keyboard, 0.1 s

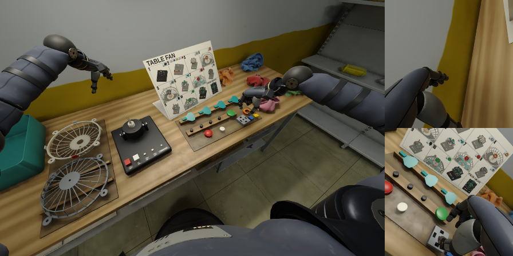R 246 403 442, 0 100 -1, -59 0 81, 19, tips 15 23 124, 15 71 125, 6 44 74, -10 40 66, -21 39 60. L -428 336 549, -33 94 7, -22 0 -98, 96, tips 15 12 123, 21 -106 124, 4 -106 125, -13 -107 122, -28 -104 102. Camera 512, 0 77 64, 100 0 0

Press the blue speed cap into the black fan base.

R> d19 f7 w8
